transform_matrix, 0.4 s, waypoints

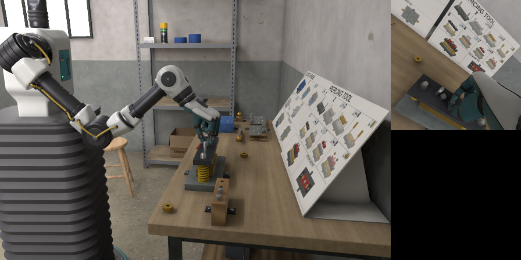R 595 -230 110, 3 0 -100, 99 -15 2, 2, tips 15 34 124, 16 56 126, 6 45 65, -10 42 57, -22 42 52. Base. Camera 572 -1125 411, -2 96 -28, 100 2 -1
matrix: 0.148 0.989 0.025 0.595 0.989 -0.148 0.002 -0.230 0.006 0.024 -1.000 0.110; gripper: 0.002; thumb: 0.015 0.034 0.124; index: 0.016 0.056 0.126; middle: 0.006 0.045 0.065; ring: -0.010 0.042 0.057; little: -0.022 0.042 0.052
base: 0.000 0.000 0.000

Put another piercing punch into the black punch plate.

matrix: 0.146 0.989 0.021 0.595 0.989 -0.146 -0.006 -0.230 -0.003 0.021 -1.000 0.108; gripper: 0.000; thumb: 0.015 0.037 0.123; index: 0.016 0.052 0.124; ring: -0.011 0.043 0.057; little: -0.021 0.041 0.053
base: -0.001 0.000 0.000
